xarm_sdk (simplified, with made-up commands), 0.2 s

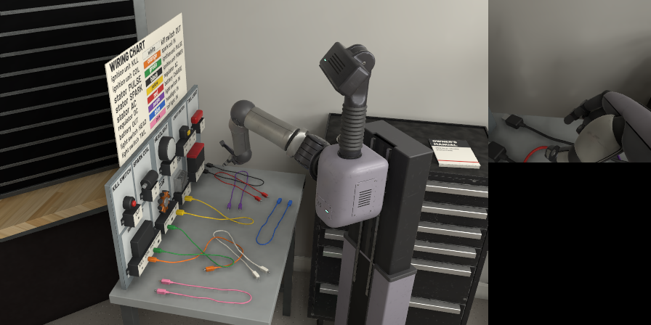R 144 -712 65, 42 -57 -71, -82 -57 -3, 21, tips 12 16 105, 13 63 105, 6 37 62, -9 34 55. Base. Camera 836 1043 1122, -35 -80 -49, -91 40 -1
arm.set_servo_cartesian([144.0, -711.9, 64.7, -177.4, -44.8, -57.0])
arm.set_gripper_position(226)
arm.move_thumb(12.5, 16.0, 104.6)
arm.move_index(12.7, 63.1, 105.4)
arm.move_middle(5.7, 37.0, 61.9)
arm.move_ring(-8.8, 34.2, 55.3)
base.move(0.0, 0.0, 0.0)

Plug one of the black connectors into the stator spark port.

arm.set_servo_cartesian([172.2, -717.2, 58.2, -178.9, -53.3, -50.3])
arm.set_gripper_position(225)
arm.move_thumb(12.3, 15.7, 104.7)
arm.move_index(12.5, 63.1, 105.0)
arm.move_middle(5.7, 36.7, 61.5)
arm.move_ring(-8.8, 34.2, 55.4)
